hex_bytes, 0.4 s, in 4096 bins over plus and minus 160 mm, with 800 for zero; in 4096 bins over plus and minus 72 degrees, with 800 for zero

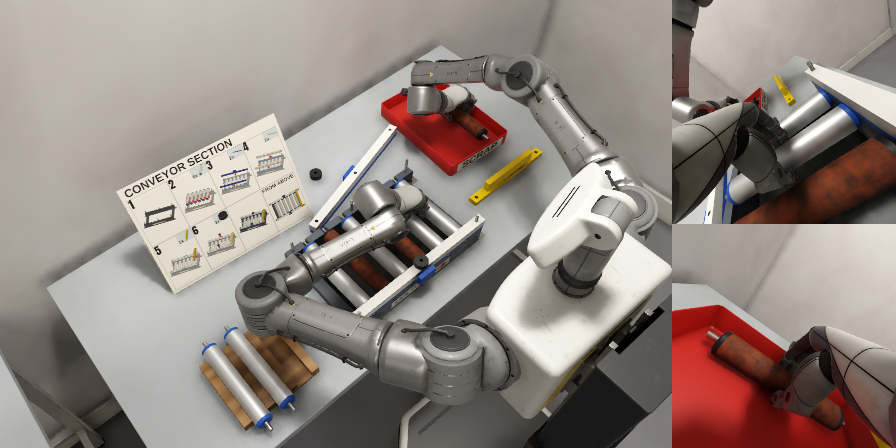R 326 1273 1310, 27 94 20, 75 -34 57, 33, tips 14 25 134, 24 74 135, 6 74 134, -11 74 131. L 156 1242 890, 6 99 12, -76 12 -64, 33, tips 14 -24 134, 25 -73 135, 7 -73 135, -12 -74 131. Base. Camera 1303, -2 82 58, 100 3 0

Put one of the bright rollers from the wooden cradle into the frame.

800800800800800800D367F38008008008008008008008008008008008087F784380384180CD3D800800800800800800800800800800800800800800800
